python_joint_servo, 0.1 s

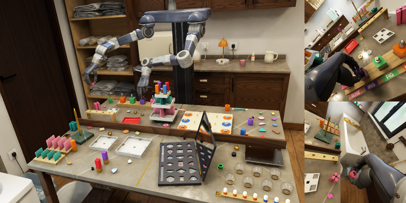R joints 51 76 -84 72 47 -62 47, 647 -356 221, 4 -2 -100, 94 -34 5, 18, tips 14 27 124, 24 59 126, 6 61 126, -10 43 56, -22 42 51. L joints -1 62 -98 82 24 -86 102, 467 -64 93, 2 1 -100, -98 -17 -2, 17, tips 15 -29 124, 24 -62 125, 6 -61 125, -10 -43 56, -22 -41 51. Torso joints 714. Base. Camera 1787 873 752, -77 -50 -40, -51 86 -9
right.servo_j([0.889, 1.330, -1.460, 1.259, 0.823, -1.084, 0.815])
right.gripper.move(0.018)
right.move_thumb(0.014, 0.027, 0.124)
right.move_index(0.024, 0.059, 0.126)
right.move_middle(0.006, 0.061, 0.126)
right.move_ring(-0.010, 0.043, 0.056)
right.move_little(-0.022, 0.042, 0.051)
left.servo_j([-0.009, 1.077, -1.705, 1.424, 0.427, -1.500, 1.775])
left.gripper.move(0.017)
left.move_thumb(0.015, -0.029, 0.124)
left.move_index(0.024, -0.062, 0.125)
left.move_middle(0.006, -0.061, 0.125)
left.move_ring(-0.010, -0.043, 0.056)
left.move_little(-0.022, -0.041, 0.051)
torso.move(0.714)
base.move(0.000, 0.000, 0.000)

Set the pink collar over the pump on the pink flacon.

right.servo_j([0.888, 1.330, -1.461, 1.260, 0.823, -1.085, 0.816])
right.gripper.move(0.002)
right.move_thumb(0.015, 0.041, 0.121)
right.move_index(0.023, 0.054, 0.124)
right.move_middle(0.006, 0.052, 0.122)
right.move_ring(-0.010, 0.042, 0.056)
left.servo_j([0.041, 1.082, -1.742, 1.459, 0.413, -1.414, 1.692])
left.gripper.move(0.002)
left.move_thumb(0.017, -0.041, 0.121)
left.move_index(0.022, -0.053, 0.122)
left.move_middle(0.006, -0.057, 0.124)
left.move_little(-0.021, -0.041, 0.051)
